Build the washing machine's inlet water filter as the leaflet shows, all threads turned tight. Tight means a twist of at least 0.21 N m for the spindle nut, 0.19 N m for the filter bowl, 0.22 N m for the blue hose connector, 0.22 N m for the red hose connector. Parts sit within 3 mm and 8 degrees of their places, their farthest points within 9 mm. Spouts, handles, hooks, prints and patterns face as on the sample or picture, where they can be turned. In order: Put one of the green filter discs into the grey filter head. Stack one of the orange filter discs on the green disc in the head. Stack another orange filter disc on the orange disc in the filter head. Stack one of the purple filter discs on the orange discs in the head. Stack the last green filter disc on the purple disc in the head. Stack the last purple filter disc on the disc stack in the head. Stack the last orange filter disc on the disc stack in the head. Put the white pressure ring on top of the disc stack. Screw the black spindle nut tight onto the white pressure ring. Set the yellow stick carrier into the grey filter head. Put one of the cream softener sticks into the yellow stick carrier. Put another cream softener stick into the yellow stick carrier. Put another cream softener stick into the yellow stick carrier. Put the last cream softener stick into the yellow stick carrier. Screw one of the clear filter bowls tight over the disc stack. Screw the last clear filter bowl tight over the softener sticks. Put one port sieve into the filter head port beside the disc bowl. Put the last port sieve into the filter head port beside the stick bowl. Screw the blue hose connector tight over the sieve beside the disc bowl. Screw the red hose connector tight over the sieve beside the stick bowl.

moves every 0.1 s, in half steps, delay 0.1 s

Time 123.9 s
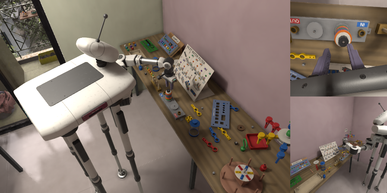C545 R517796559501600501432500573038e430744586

R521514465498412498500
R523514465500410498505
R521514467500410500500e534502501
R521514467498412500500e536502499
R523516465498412498500e534502499
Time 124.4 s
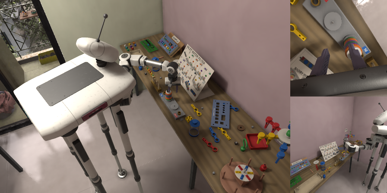C545 R523799550500600501400500500043e439743587

R523514465498412498503
R521514465498412498500
R521514467500410498500
R521514467500410500500
R521514467498412500500
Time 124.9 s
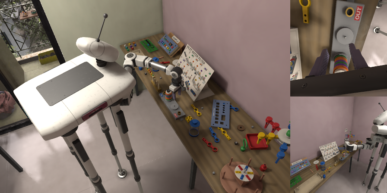C545 R529803541501600501433501426046e449742586

R523512467498412498500
R523512467498410498504
R521514465498410498500
R521514465500412500505
R521514465500412500500
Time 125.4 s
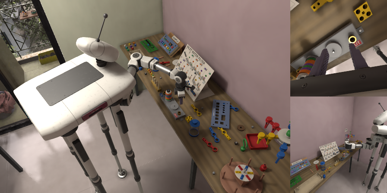C545 R535807532501600500510500401047e460742584

R521514465498412498500
R521514467498412498500e538512487
R523514467498412498503
R523514467498410498500
R521514467500410500500
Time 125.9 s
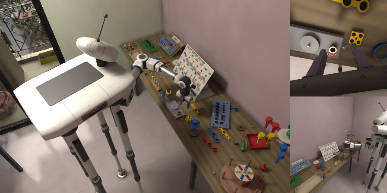C545 R541811522501600500580499441054e470743580

R521514465500412500500
R521514465498412498500
R521514467498412498500
R519528471498422500503
R515552478498440500500
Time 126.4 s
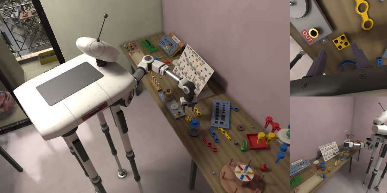C545 R546815513501600500598499519054e480745576

R510562486500462500500
R504556496
R500538500
R500516500
hold
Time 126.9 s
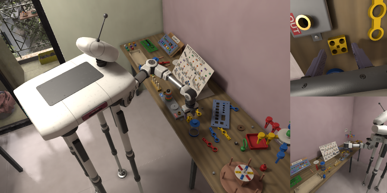C545 R548828511500600500591500541057e485752573

hold
R498514500
R498528502
R498532502
R500528502500498500500
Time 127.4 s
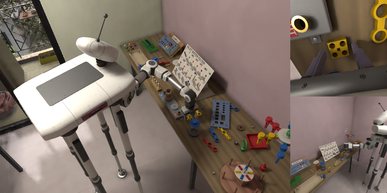C545 R548832511500600500591500541057e485753573

R500518500
hold
hold
R500500500500500500477
hold
hold
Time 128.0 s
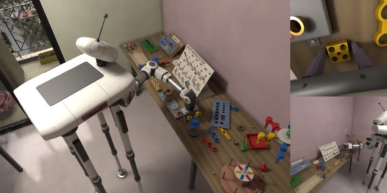C545 R548835511500600500591500542057e485756573

hold
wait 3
R500498500500500500490
hold
hold
hold
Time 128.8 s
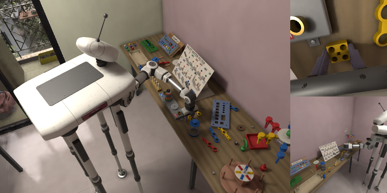C545 R548835511500600500591500542041e485755573

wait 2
R500478500
R498452500500502500500
R496428502500514500500
R494420506500530500500
R490438510500554500500e480474511
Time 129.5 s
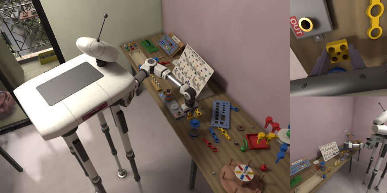C545 R547823512501600500594499534040e484750574

R486464516500576502500
R484482518502586502500
R486488518502586500500
R484496518502588500500
R484498518500588500500
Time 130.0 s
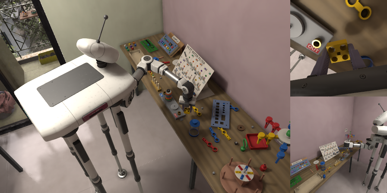C545 R544815516501600500593499464040e479745577

R484500518500586502500
R484498516502586502500
R484500516502588500500
R484500518500588500500
R484500518500588500500
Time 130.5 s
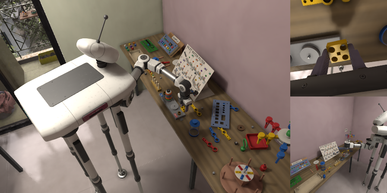C545 R539815521501600500536500407040e473744579

R484498516502588500500
R484498518502586502500
R484500518502586502500
R484500518500588500500
R484500516500588500500
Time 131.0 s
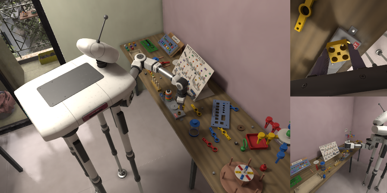C545 R535815526500600500457500410040e466743582

R484498516502588502500
R484500518502588502500
R484500518500586502500
R484498518500586500500
R486498518502588500500
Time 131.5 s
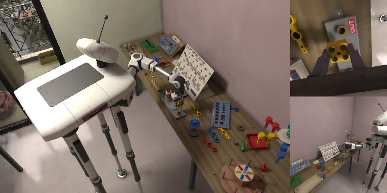C545 R531815530500600500404500470040e460743584

R486500518502588500500
R484500518502588502500
R484498518500588502500
R484498516500588502500
R484500516502586500500
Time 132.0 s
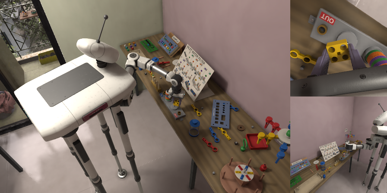C545 R527814535500600500414500550040e453742585

R484504518502586500500
R484508518500582500500
R490524510500554500500
R496536504e500524502
R500526500502504500500e504520502
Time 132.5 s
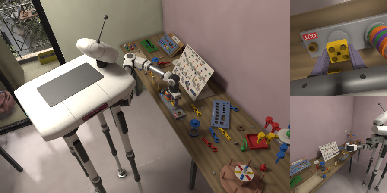C545 R523818539501600500461500592040e447743586

Re502506500
R500502498
hold
R500500500
R500506502
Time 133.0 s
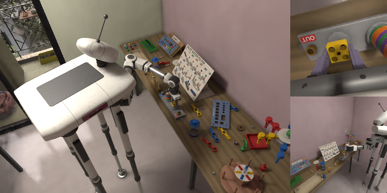C545 R524820539501600500462500592040e448746586

R500512502498500502500
R500516500
R500516498500498500500
R500516500
R500516500
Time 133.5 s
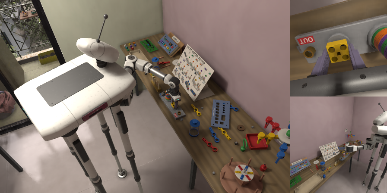C545 R524824539500600500461500592041e448747586

R500510500
hold
R500502500
hold
R500502500500500500513
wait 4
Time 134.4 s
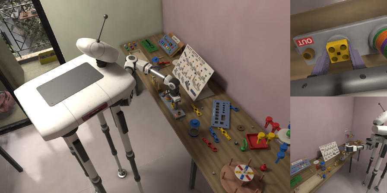C545 R523826539500600500461500592046e449748586

hold
R500496500
R500476500
R500452500
R500420500
